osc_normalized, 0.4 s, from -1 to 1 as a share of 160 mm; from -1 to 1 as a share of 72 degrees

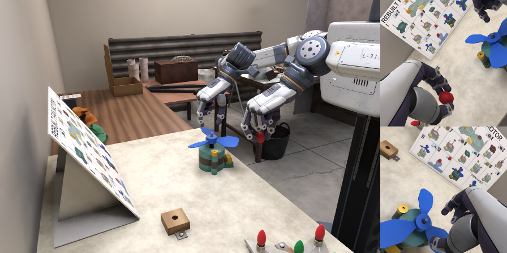R 567 -132 148, 4 1 -100, 100 -2 4, 27, tips 15 18 125, 15 76 126, 6 44 74, -10 39 64, -22 40 58. L 533 75 178, 0 0 -100, -92 38 0, 16, tips 15 -31 124, 23 -62 125, 6 -63 125, -10 -43 56, -22 -42 51. Base. Camera 942 578 462, -37 -85 -38, -92 40 -2

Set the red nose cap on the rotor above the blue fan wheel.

[-0.199, -0.450, 0.115, -0.009, 0.010, 0.163, 0.45, 0.000, 0.000, 0.000, 0.000, 0.000, 0.000, 0.000, 0.000, 0.000, 0.000, 0.003, 0.008, 0.006, -0.006, 0.004, 0.128, -0.464, -0.020, -0.019, 0.007, -0.015, 0.97, 0.000, 0.000, 0.000, 0.000, 0.000, 0.000, 0.000, 0.000, 0.000, 0.000, 0.000, 0.000, 0.000, 0.000, 0.000, 0.000, 0.000, 0.000]
